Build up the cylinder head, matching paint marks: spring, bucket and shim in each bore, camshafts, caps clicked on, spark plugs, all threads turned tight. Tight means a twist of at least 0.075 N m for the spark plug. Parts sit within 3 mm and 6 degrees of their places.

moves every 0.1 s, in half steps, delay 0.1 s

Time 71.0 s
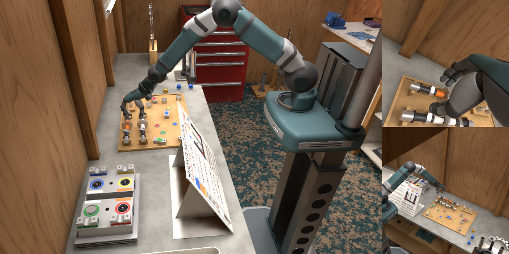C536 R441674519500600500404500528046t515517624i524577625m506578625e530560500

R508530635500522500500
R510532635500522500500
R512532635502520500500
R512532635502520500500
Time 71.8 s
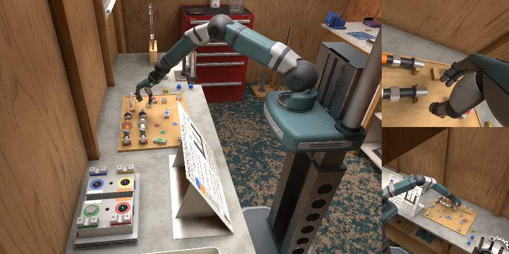C536 R445688575500600500417500555046t515517624i524577625m506578625e530584525

R513522587500512500500
R510514563502508500500
R506506532
hold
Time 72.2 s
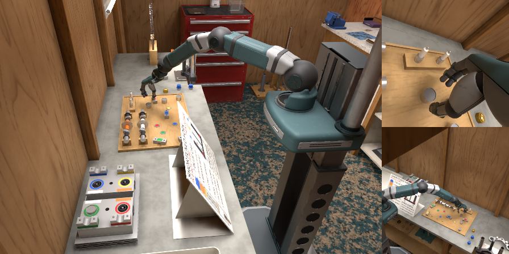C536 R447692592500600500421501562046t515517624i524577625m506578625e532594531

hold
R500500500
R500504498
R494516494
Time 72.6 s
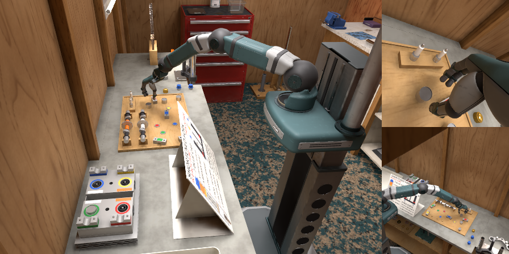C536 R447692592500600500421500562046t515517624i524577625m506578625e532594531

R489530487500498500500
R489538487
R493540492500498500500
R496534496
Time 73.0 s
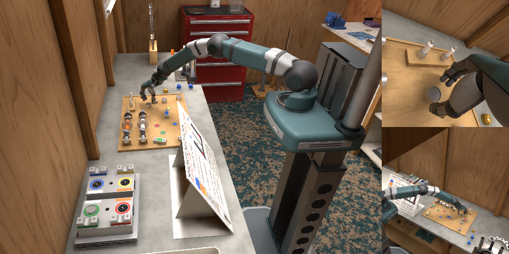C536 R445700590500600500420500561046t515517624i524577625m506578625e530601530

R498528498
R500516500
hold
hold
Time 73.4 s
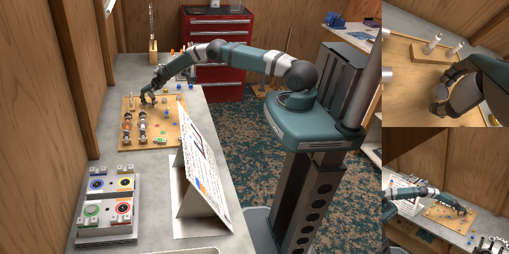C536 R445703590500600500420500561046t515517624i524577625m506578625e530604530

Rt500505500i500495500m500495500
hold
Rt500505500i500495500m500495500
Rt500504500i500495500m500495500
Rt500504500i500495500m500495500
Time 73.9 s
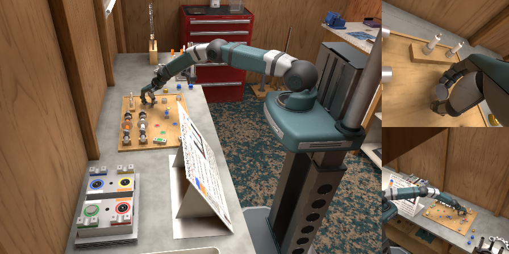C536 R445703590500600500420500561035t515521624i524572625m506572625e530604530

Rt500504500i500495500m500495500
Rt500504500i500495500m500495500
Rt499500500i500499500m500495500
Rt500504499i500498499m500499499
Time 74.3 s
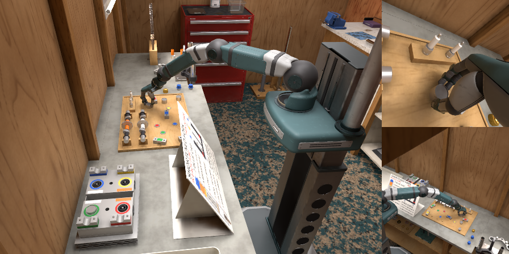C536 R445703590500600500420500561028t515524625i524567626m506567626e530604530

Rt500509498i500497499m500498498
Rt501513497i499495499m500496498
hold
Rt501511497i499494498m500494498
